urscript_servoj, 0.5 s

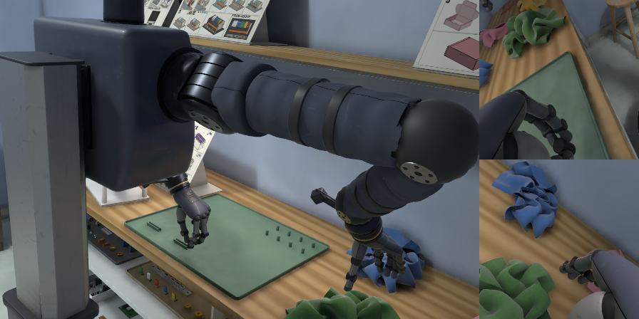R joints 51 95 -96 129 13 -42 88, 360 -404 151, 0 0 -100, 98 -19 0, 96, tips 15 -12 123, 21 106 124, 4 106 125, -13 107 122, -28 104 102. L joints 59 46 -111 115 49 -27 -2, 317 75 57, 0 -1 -100, -10 99 -1, 8, tips 16 -36 123, 24 -59 125, 6 -60 124, -9 -40 58, -21 -40 53. Torso joints 829. Base. Camera -450 -694 653, 74 60 -31, 65 -76 8
servoj([0.8984, 1.6578, -1.6758, 2.2553, 0.2313, -0.7311, 1.5276]) # right
rq_move(0) # right
set_thumb([0.015, -0.012, 0.123]) # right
set_index([0.021, 0.106, 0.124]) # right
set_middle([0.004, 0.106, 0.125]) # right
set_ring([-0.013, 0.107, 0.122]) # right
set_little([-0.028, 0.104, 0.102]) # right
servoj([1.0343, 0.8087, -1.9372, 2.0124, 0.8632, -0.4637, -0.0340]) # left
rq_move(234) # left
set_thumb([0.016, -0.036, 0.123]) # left
set_index([0.024, -0.059, 0.125]) # left
set_middle([0.006, -0.060, 0.124]) # left
set_ring([-0.009, -0.040, 0.058]) # left
set_little([-0.021, -0.040, 0.053]) # left
set_torso([0.829])
set_base([0.000, 0.000, 0.0000])

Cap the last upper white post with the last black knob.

servoj([0.8976, 1.6567, -1.6774, 2.2543, 0.2273, -0.7309, 1.5308]) # right
servoj([1.0569, 1.1394, -1.8361, 2.1600, 0.8176, -0.4625, 0.1585]) # left
rq_move(255) # left
set_thumb([0.017, -0.054, 0.116]) # left
set_index([0.021, -0.049, 0.121]) # left
set_middle([0.005, -0.050, 0.120]) # left
set_ring([-0.011, -0.043, 0.055]) # left
set_little([-0.021, -0.041, 0.051]) # left
set_base([0.000, 0.000, -0.0002])
